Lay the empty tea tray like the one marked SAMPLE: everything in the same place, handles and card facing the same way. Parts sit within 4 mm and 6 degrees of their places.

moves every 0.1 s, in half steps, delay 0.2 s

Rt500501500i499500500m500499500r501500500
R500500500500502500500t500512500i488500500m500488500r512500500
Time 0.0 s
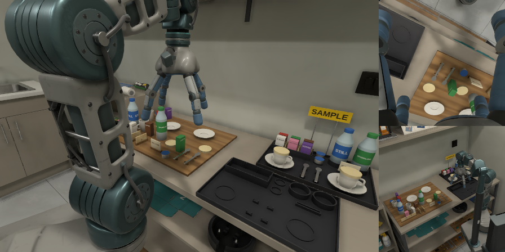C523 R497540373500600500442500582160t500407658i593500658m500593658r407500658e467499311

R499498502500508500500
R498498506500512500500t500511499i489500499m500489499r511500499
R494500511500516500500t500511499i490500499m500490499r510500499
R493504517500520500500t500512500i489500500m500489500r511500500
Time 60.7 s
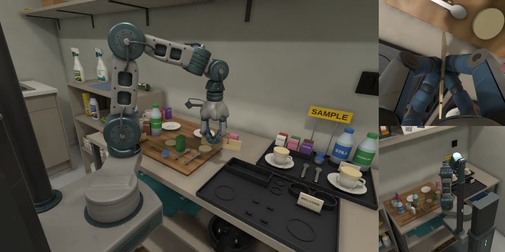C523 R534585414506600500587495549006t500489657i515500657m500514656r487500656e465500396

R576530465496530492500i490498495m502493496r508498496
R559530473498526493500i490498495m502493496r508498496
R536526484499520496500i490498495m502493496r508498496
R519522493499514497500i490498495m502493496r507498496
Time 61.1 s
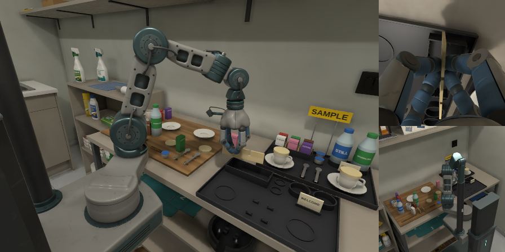C523 R552591405510599494596492527006t500489657i515500657m500514656r487500656e480503398

R507514498i490498495m502493497r507498496
R503504499501502498500t501505498i490498495m502493497r507498496
Ri490498495m502493497r507498496
Ri490498495m502493496r507498496
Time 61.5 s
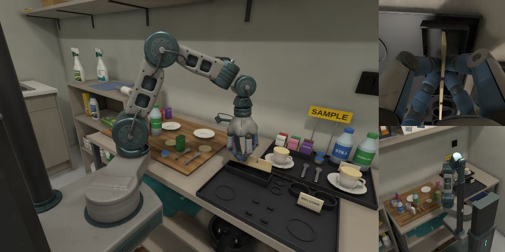C523 R556595404511599493598491519006t500489657i515500657m500514656r488500656e483504398

Ri490498495m502493496r507498496
R500502500502500501500i490498495m502493497r507498497
R502504501t501506497i490498495m502493497r507498497
R502506501501502503500t501506497i490498495m502493497r507498497
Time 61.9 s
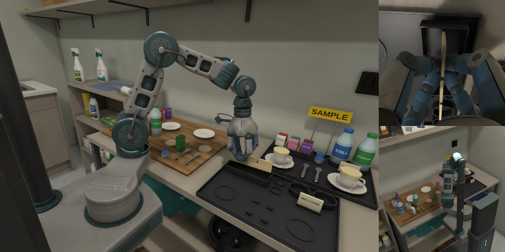C523 R556595404511599493598490519006t500489657i515500657m500514656r487500656e483504398

Rt501506497i490498495m502493497r507498496
R500504500502500501500t501506497i490498495m502493497r507498496
R500506500t501506497i490498495m502493497r507498496
R500508500t501506497i490498495m502493496r507498496
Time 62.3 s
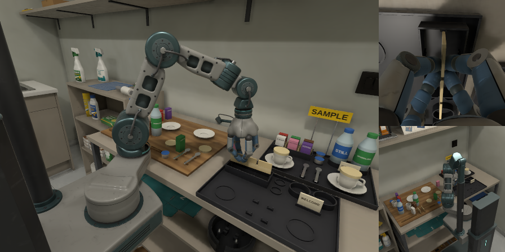C523 R556596404510599494598491518006t500489657i515500657m500514656r487500656e484504398

R500508500t501506497i490498495m502493496r507498496
Rt501506497i490498495m503493497r507498497
Rt501506497i490498495m503493497r507498497
Rt501506497i490498495m503493497r507498497
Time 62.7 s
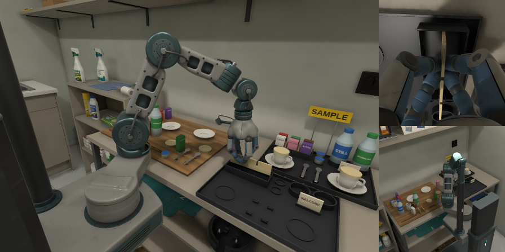C523 R556598404510599495598491518006t500489657i515500657m500514656r487500656e484504398

Rt501506497i490498495m503493496r507498496
Rt501506497i490498495m503493496r507497496
R500502500t501506497i490498495m503493496r507497496
R500504500501500503500t501506497i490498495m503494497r507497497
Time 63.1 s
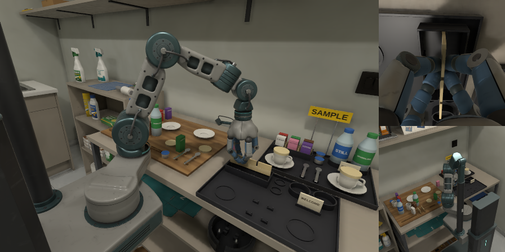C523 R556598404510599495598491518006t500489657i515500657m500514656r487500656e484504398

R500506500t501506497i490498495m503494497r507497497
R503506499501500503500t501506497i490498495m503494497r507497497
R501508498503500503500t501506497i490498495m503494497r507497496
R501512498503500503500t501506497i490498495m503494497r507497496
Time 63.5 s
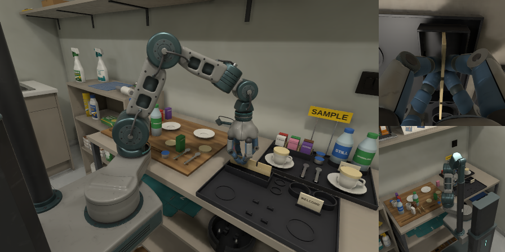C523 R556599404509600496598492518006t500489657i515500657m500514656r487500656e485504397

R501516498t501506497i490498495m503494497r507497496
R500516500t501506497i490498495m503494497r507497497
R500516500t501506497i490497495m503494497r506497497
R500514500t501506497i490497495m503494497r506497497e503510503
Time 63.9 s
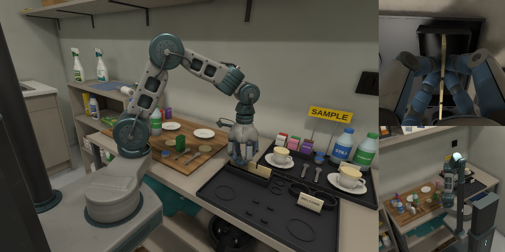C523 R556601404507600497598494518006t500489657i515500657m500514656r487500656e487505397

R500512500t501506497i490497495m503494497r507497496
R500508500t501506497i490497495m503494497r507497496
Rt501506497i490497495m503494497r506497496
Rt501506497i490497495m503494497r506497497
